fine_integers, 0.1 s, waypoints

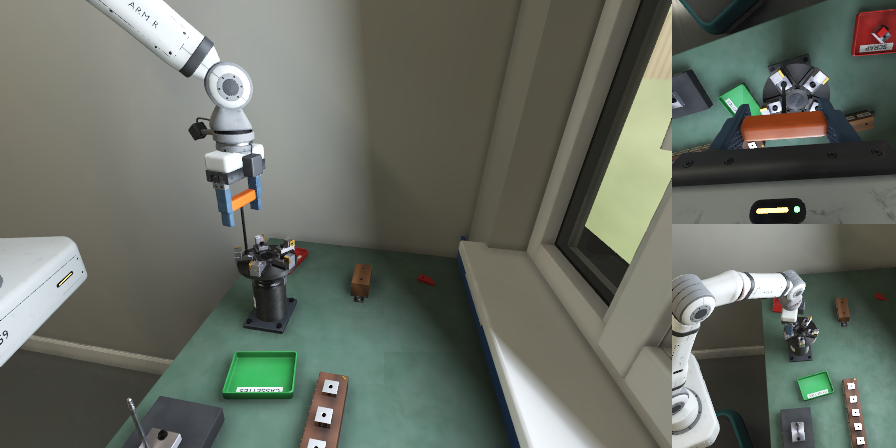R 518 128 260, 0 0 -100, 48 88 0, 75. Base. Camera 624 -466 514, 12 89 -43, 99 -12 2
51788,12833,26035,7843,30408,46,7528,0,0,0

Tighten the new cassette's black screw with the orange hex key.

51791,12818,25482,8028,30355,51,6571,-72,0,-6
